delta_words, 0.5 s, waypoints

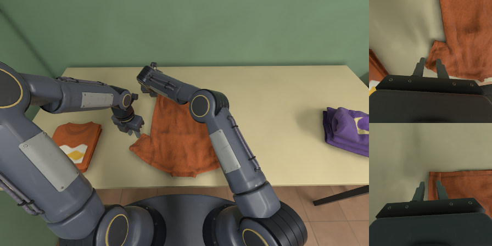R -146 619 639, 0 87 50, 100 0 0, 30. L -219 610 377, 0 100 0, 94 -1 -34, 30. Base. Head 0 54. Camera 680, 0 81 58, 100 0 0

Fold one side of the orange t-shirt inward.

R down 42 away 3 tipright 1 L right 3 down 55 near 5 cw 19 B500500500 E500499
